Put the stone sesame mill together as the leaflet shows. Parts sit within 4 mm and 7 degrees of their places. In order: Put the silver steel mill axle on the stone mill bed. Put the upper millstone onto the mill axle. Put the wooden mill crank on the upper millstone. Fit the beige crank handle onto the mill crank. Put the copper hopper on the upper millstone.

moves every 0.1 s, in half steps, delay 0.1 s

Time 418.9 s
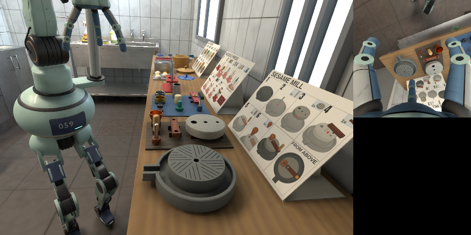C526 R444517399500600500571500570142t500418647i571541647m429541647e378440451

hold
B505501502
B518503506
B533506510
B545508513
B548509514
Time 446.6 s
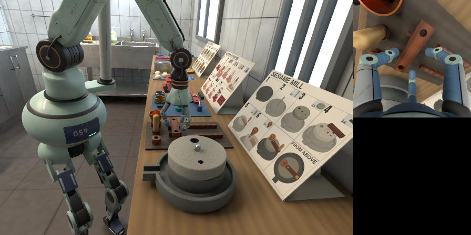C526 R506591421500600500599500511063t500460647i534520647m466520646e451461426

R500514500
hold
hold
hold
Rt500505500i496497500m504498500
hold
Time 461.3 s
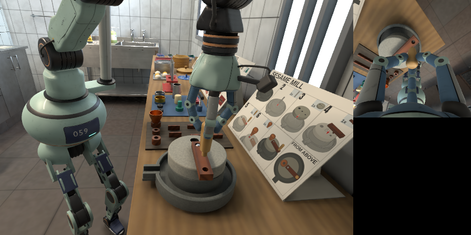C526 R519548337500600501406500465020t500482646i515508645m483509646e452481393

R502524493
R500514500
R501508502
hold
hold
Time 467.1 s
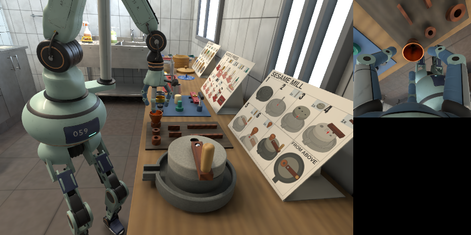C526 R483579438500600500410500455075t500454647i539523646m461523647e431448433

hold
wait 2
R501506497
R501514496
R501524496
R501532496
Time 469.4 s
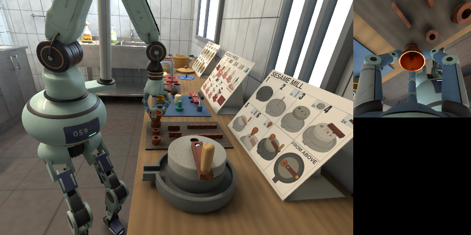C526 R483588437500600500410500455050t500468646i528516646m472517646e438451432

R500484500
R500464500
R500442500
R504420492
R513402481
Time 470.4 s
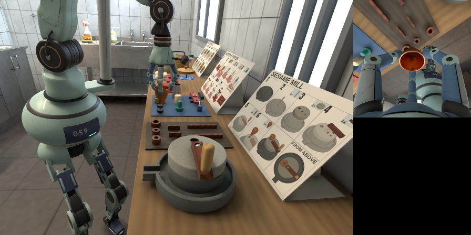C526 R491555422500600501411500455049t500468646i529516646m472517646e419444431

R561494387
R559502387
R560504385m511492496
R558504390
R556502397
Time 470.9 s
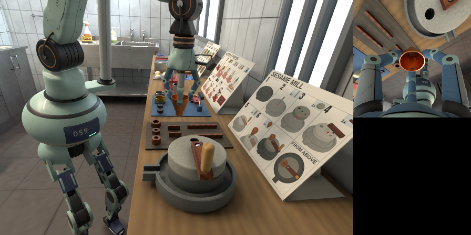C526 R507553391500600501410500455049t500468646i528516646m472516646e434452421

R547506413
R535514433
R523522456
R512528479
R504526492
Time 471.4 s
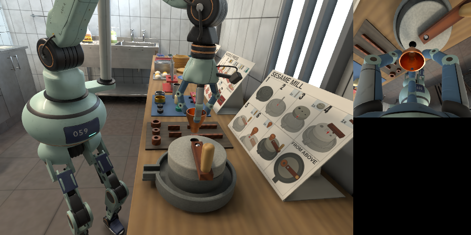C526 R517556373500600501411500455049t500467646i528516646m472516646e446463411

R500516500
R500508500
hold
hold
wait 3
R501506502
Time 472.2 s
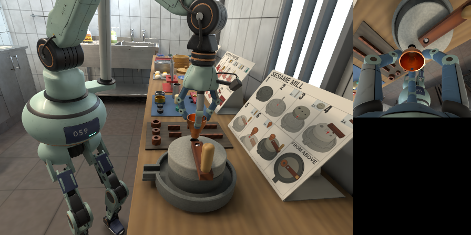C526 R517559372500600500411500455049t500467646i528516646m472516646e447464410

R503514501499500503500
R502518499
R500518500
R500518500
R500520500
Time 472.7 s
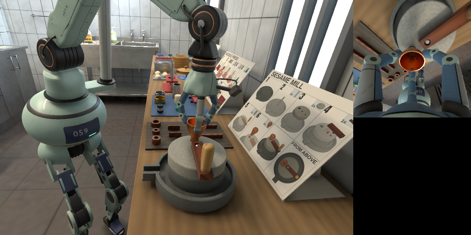C526 R518563372499600500411499455049t500467646i528516646m472516646e449466410

R500518500
R500516500
R500512500
R500508500
hold
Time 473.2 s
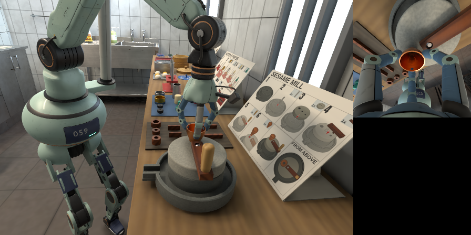C526 R518568372499600500411499455049t500468646i528516646m472516646e450467409

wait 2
Rt500505498i494496498m506495498
R500500500t500499500i499500500m501500500
R500498500t500498500i502501500m498501500
R500496500t500496500i504502500m497502500
R500490500t500490500i509505500m491505500
R500480500t500478500i519511500m481511500
R500464500t500480500i517510500
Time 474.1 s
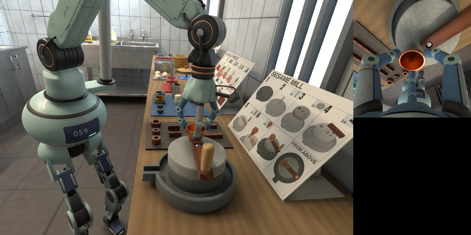C526 R518567372499600500411499455060t500462646i533519646m467519646e450467409

R500446500i512507500m488507500
R495430504t500496500
R489422506
R485428507
R484442510
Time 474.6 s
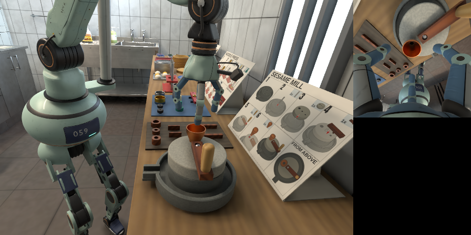C526 R516551373499600499411499455099t500442647i550528646m450529647e445462412

R488458508
R491472505
R494484502
R498492501
R500496500
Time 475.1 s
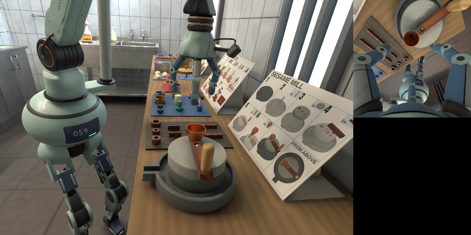C526 R513541375499600499411499455100t500442647i550528646m450529647e440457414

hold
hold
hold
hold
hold
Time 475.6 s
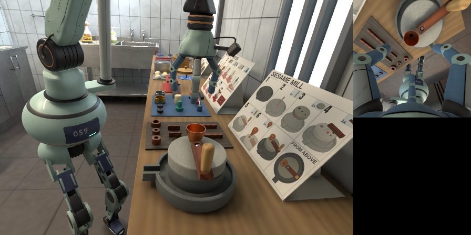C526 R513540375499600500411499455100t500442647i550528646m450529647e440457414

hold
hold
hold
hold
hold
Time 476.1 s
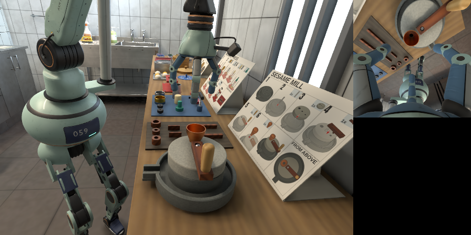C526 R513540375499600500411499455100t500442647i550528646m450529647e440457414

done
